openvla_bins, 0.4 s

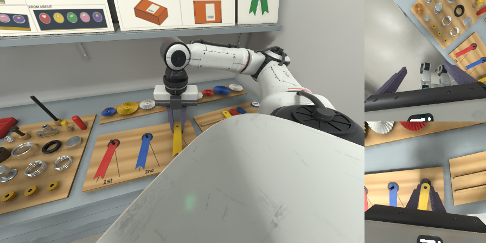R -19 18 477, 0 70 72, 100 0 0, 29. L -367 147 90, 0 70 72, 35 -67 65, 128. Base. Head -52 46. Camera 415, 0 -70 -72

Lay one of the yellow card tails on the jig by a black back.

127 130 130 128 128 127 49 128 128 128 128 128 128 255 128 128 128 128 128
